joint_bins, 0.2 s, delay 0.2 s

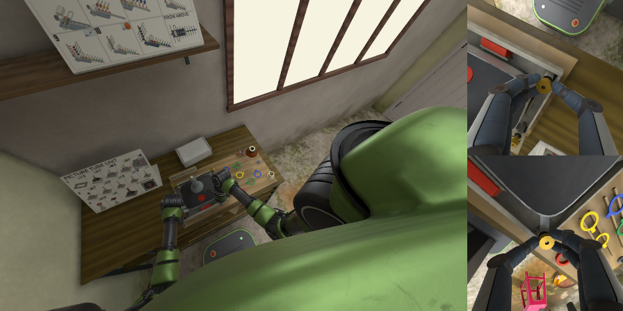R joints -20 -7 89 21 -98 56, 377 -100 881, 19 -14 -97, 79 -56 23, 16, tips 0 -17 145, 12 15 146, -12 16 147. L joints -16 -9 92 -21 -99 -55, 375 150 880, 7 -22 -97, -33 91 -23, 15, tips 0 17 145, 12 -15 146, -12 -15 146. Torso joints 829. Base. Camera 95 -28 1820, 47 -23 -85, -43 -90 0

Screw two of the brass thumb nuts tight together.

127 125 131 125 163 198 2 128 129 128 128 127 128 128 127 127 129 125 131 130 163 58 1 128 128 128 128 127 129 128 128 128 128 128 128 128
